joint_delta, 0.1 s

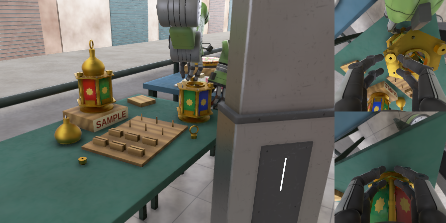R joints -15 -19 46 64 164 114 -43, 393 -18 42, -13 35 -93, -93 -36 0, 17, tips 19 -17 147, 18 17 147, -18 17 147, -18 -17 147. L joints -24 -15 51 79 98 165 136, 418 74 166, -2 12 -99, -98 -17 0, 30, tips 19 23 147, 18 -23 147, -18 -23 146, -18 23 146. Torso joints 812. Base. Camera -697 400 422, 92 -19 -34, -20 -98 0

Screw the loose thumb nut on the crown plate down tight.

R498500494498501488504500t500500500i500500500m500506502r500500500 L500500503496502499515499t500500500i500500500m500500500r500499500 B500500500
